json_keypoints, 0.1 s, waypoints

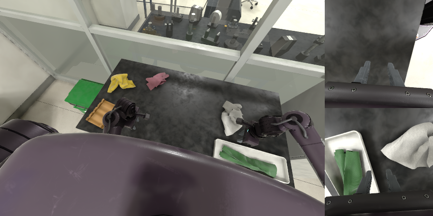R 392 -357 886, 5 0 -100, 98 -20 4, 32. L 317 233 886, 0 0 -100, -100 3 0, 39. Base. Head 15 62. Camera 115 15 1558, 45 12 -88, 26 -97 0
{"right": {"points": [386.8, -356.6, 1005.9, 366.6, -351.6, 884.8, 417.9, -362.3, 887.2]}, "left": {"points": [316.9, 233.1, 1006.4, 287.2, 233.9, 886.4, 346.6, 232.0, 886.4]}, "base": [0.0, 0.0, 0.000], "head": [0.261, 1.082]}

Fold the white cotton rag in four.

{"right": {"points": [416.2, -337.7, 990.9, 393.7, -331.5, 870.3, 444.7, -343.5, 871.6]}, "left": {"points": [316.6, 232.1, 1006.6, 287.2, 233.4, 886.5, 346.6, 231.5, 886.6]}, "base": [-0.2, 0.0, 0.000], "head": [0.261, 1.076]}
